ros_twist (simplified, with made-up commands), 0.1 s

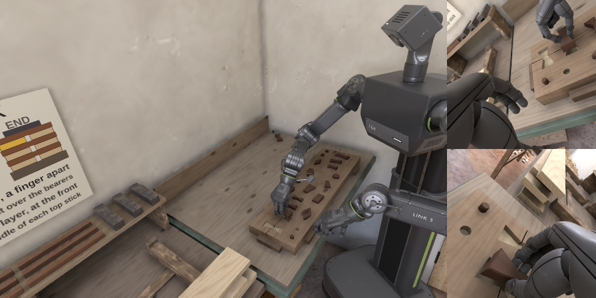R 516 -39 90, 0 -1 -100, 87 49 0, 10, tips 12 27 104, 19 50 105, 5 49 105, -9 35 47, -18 34 43. L 458 176 155, 4 -3 -100, -82 57 -5, 50, tips 13 -8 104, 20 -70 105, 6 -71 106, -8 -34 55, -18 -33 50. Base. Camera 884 708 837, -18 -86 -47, -96 27 -11

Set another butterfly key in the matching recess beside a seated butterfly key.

right_twist: {linear: {x: -0.009, y: -0.002, z: -0.034}, angular: {x: 0.06, y: -0.02, z: -0.04}}
right_gripper: {position: 0.000}
right_thumb: {thumb_x: 0.000, thumb_y: 0.000, thumb_z: 0.000}
right_index: {index_x: 0.000, index_y: 0.000, index_z: 0.000}
right_middle: {middle_x: 0.000, middle_y: 0.000, middle_z: 0.000}
right_ring: {ring_x: 0.000, ring_y: 0.000, ring_z: 0.000}
right_little: {little_x: 0.000, little_y: 0.000, little_z: 0.000}
left_twist: {linear: {x: 0.000, y: 0.000, z: 0.000}, angular: {x: 0.00, y: 0.00, z: 0.00}}
left_gripper: {position: 0.050}
left_thumb: {thumb_x: 0.000, thumb_y: 0.000, thumb_z: 0.000}
left_index: {index_x: 0.000, index_y: 0.000, index_z: 0.000}
left_middle: {middle_x: 0.000, middle_y: 0.000, middle_z: 0.000}
left_ring: {ring_x: 0.000, ring_y: 0.000, ring_z: 0.000}
left_little: {little_x: 0.000, little_y: 0.000, little_z: 0.000}
cmd_vel: {linear: {x: 0.000, y: 0.000}, angular: {z: 0.00}}
